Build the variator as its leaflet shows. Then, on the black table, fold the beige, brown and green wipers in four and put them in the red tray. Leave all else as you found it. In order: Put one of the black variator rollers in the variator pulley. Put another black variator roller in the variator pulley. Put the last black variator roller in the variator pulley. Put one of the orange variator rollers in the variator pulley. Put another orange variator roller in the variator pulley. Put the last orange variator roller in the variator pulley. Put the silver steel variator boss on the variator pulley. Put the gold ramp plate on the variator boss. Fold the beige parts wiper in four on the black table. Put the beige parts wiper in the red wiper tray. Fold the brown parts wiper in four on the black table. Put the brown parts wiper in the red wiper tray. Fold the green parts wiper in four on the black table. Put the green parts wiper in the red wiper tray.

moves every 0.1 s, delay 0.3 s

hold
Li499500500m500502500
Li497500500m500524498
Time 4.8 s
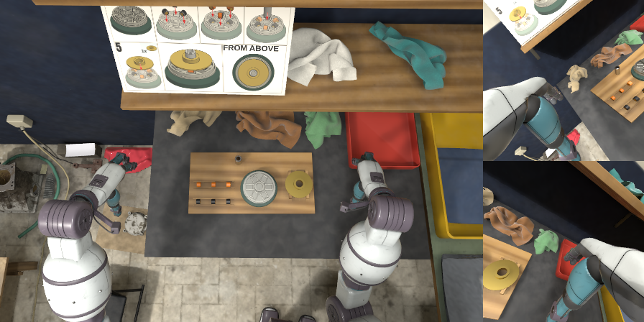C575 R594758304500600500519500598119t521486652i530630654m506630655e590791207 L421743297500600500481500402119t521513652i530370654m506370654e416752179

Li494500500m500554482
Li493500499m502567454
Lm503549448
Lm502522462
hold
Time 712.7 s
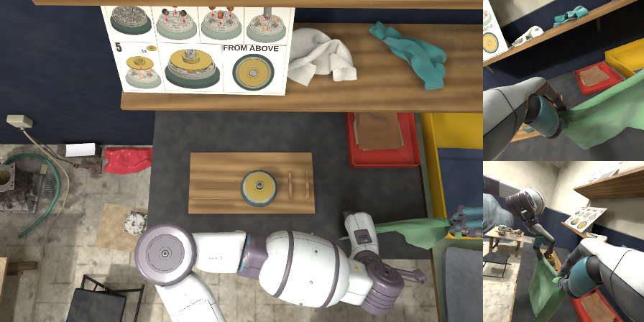C575 R644718266459591497420466550000t521550652i530568654m506567653e744662162 L585742266518598504518500402000t523448650i530430653m506433652e467676251

R502507487496502498500e504506490 L498496491485506492500
R502506490496502499500e504506491 L498497493487505493500
R502505493497501499500e503506494 L499498495491503494500i499512496
R501502496498501499500e502504496 L499499497494502496500
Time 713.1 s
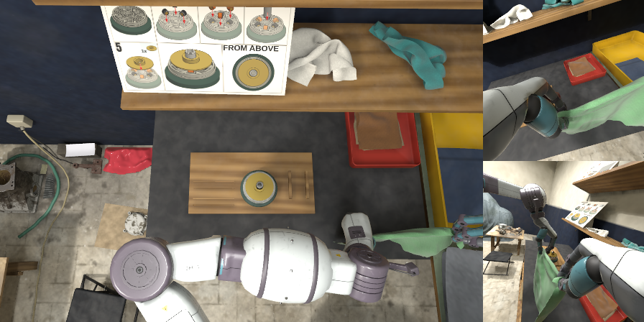C575 R646722260461592493421470554000t521550652i530568654m506567653e746664158 L585740260528594481509478403000t523448650i530430653m506433652e457678244

R501501497e501501497 L500500499496501498500t501489496
Re500499499 Lt501488496
hold
hold
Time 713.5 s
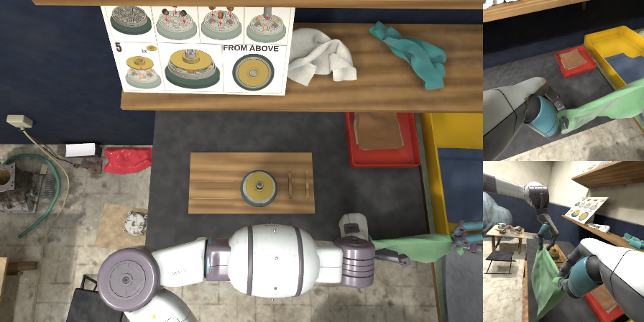C575 R646724257462592490422474557000t521550652i530568654m506567653e747667155 L585739257534588467501464407000t523448650i530430654m506433652e451680240

Lm500502500
L499500500
Li500513495m500503499
Lt501488496
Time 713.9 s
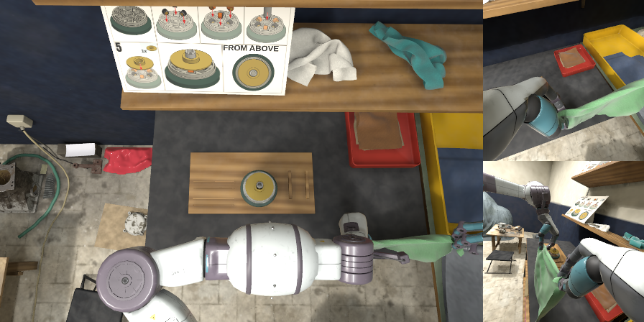C575 R646724257462592490422474557000t521550652i530568654m506567653e747666155 L585738257535587465501463407000t522448650i530430654m506433652e451680240

L499500500
hold
Lt501487495
hold
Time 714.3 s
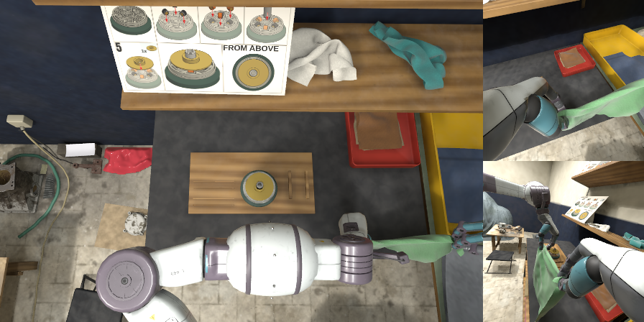C575 R646724257462592490422474557000t521550652i530568654m506567653e747666155 L585738257535587465501463407000t523448651i531430654m506434652e451680240

hold
hold
hold
hold
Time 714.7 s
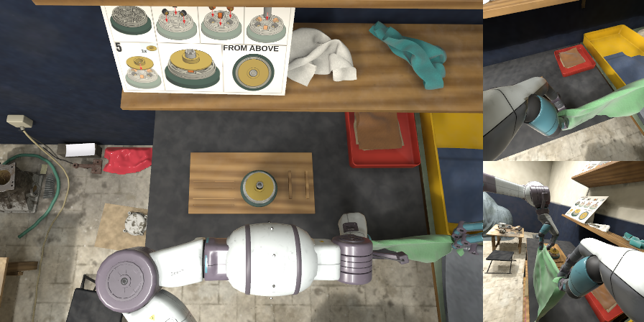C575 R646724257462592490422474557000t521550652i530568654m506567653e747666155 L585738257535587465501463407000t523447651i531429654m506434652e451680240

hold
hold
hold
hold
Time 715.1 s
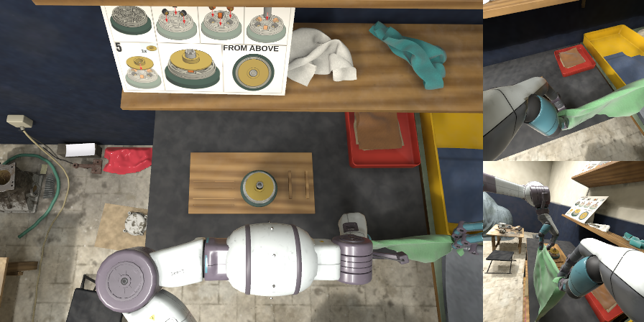C575 R646724257462592490422474557000t521550652i530568654m506567653e747666155 L585738257535587465501463407000t523447651i531429654m506434652e451680240

R500500493499500500500 L500500493497500500500
R500500484498500500500 L500501485493500500500
R500500475496500500500 L500503476488500500500
R500500470495500500500 L500504471485500500500
R501500471494500500500t501508498i500494498 L500506472483500500500
R501502475494500500500t501506499 L500508477483501500500
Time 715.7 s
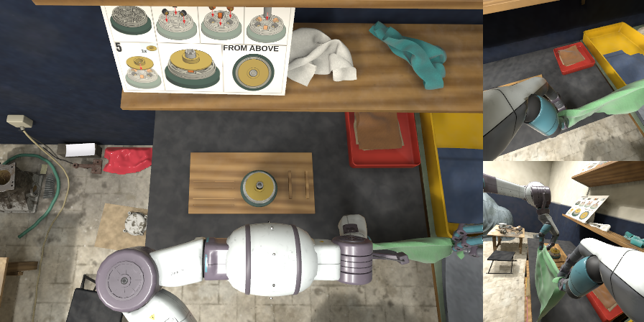C575 R646724254462592488422475557000t521550652i530568654m506567653e747667153 L585739254535586462501459409000t523447651i531429654m506434652e451680240

R500503482494500500500t502509497i499493497m500498499e503508490 L500510484485501500500e500506501
R500506488495500499500t502510497i499491497m500497499e502508496 L500513489488500500500e500506501
R500512492495499499500t501506498i499494498m500498499 L500518492491500500500e500509501
R500518494496499499500 L499523494493500500500e501513501
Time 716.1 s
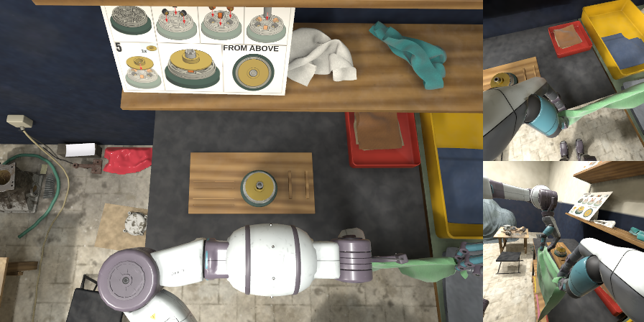C575 R646724242462591482422479559000t521551652i530568654m506567654e749669145 L585740242535576444501441420000t523447651i531429654m506434652e451683240

R500524496496499499500 L499526496495500500500e499514500
R500526497497499498500 L500527497495500500500e502514501
R500526499 L500527498e502513501
R500525501499499499500t502508497i500492497 L500525501498500500500e502512501
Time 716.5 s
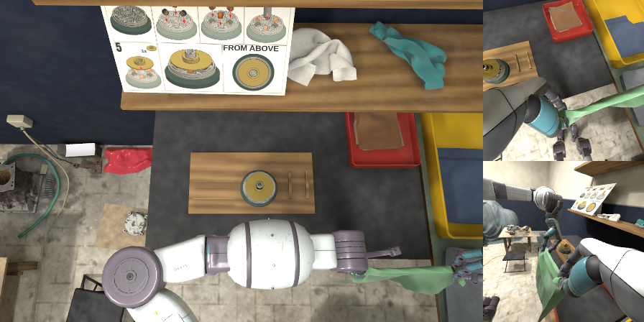C575 R646728238463590476422483560000t521551652i530568655m506567654e750672145 L585747238534567435501430428000t523447651i531429654m506434652e451686241

R500523507499499498500t502511497i500491497m500497499 L500521505501500499500e499509499
R500521513500499498500t502513496i500490496m500496498 L499520510503500500500
R499520520501500498500t502515495i499488496m500495498 L499519515505499500500
R500520524502500498500t503517494i499486495m501494498 L500519518505499500500
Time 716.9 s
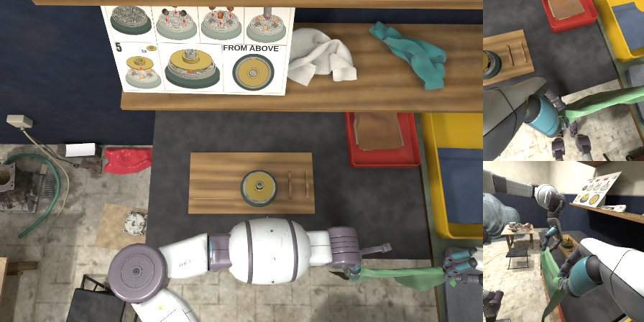C575 R646739237464589473421487559000t521551652i530568655m506567654e749673148 L585757237534564431500427432000t523447651i531429654m506434652e452692241

R500519526502499498500t503517493i499486494m501494497 L500517519505500500500
R500518526501499498500t503518493i499486494 L500515519504500500500
R500516525501500498500i499486494m500494497 L499513517505500500500
R500515524502500498500 L499511514505499500500
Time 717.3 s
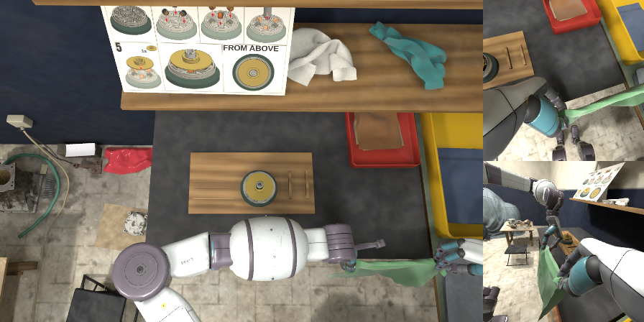C575 R646747244467590473420488559000t521551652i530568655m506567654e747673157 L585765243535567434500430429000t523447651i531429654m506434652e453695241

R499514523503500498500 L499509512506499500500
R499513522503501497500 L500509512506500500500
R500512522502501497500 L500508512506500500500e501499501
R500512523502501497500 L500507512505500500500
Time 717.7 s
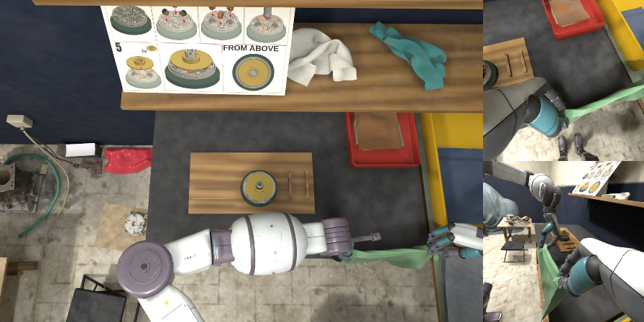C575 R646754255469591474419489558000t521552652i530568655m506567654e744674167 L585771250534571438500434425000t523447651i531429654m506434652e453697242

R500512523502500498500t502515494i499487495m500495498 L500507512505500500500
R499512523502500498500t502517494i499486495m500494498e491500520 L500508512505500500500
R500512522502500497500t503518493m501494497 L499507512506499500500
R500511522503501497500i499485494 L499506513506499500500
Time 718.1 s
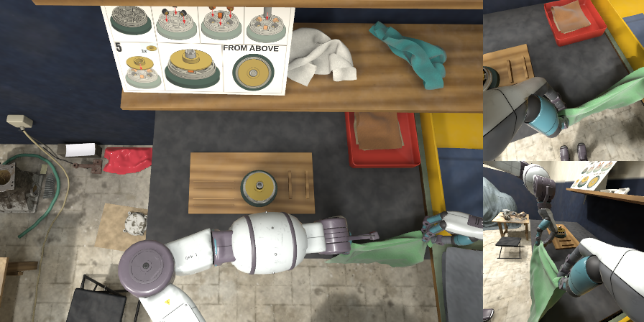C575 R646759264472593476419491558000t521552652i530568655m506566654e741675176 L585774255534575444500440420000t523447651i531429654m506434652e454697242

R500511522503501497500m501494497 L499506514505500500500
R500512522503501498500 L500506514505500500500
R499512522503501498500 L500506515505500500500
R500512522503502498500t502516494i498487495m500494497 L500506516505500500500
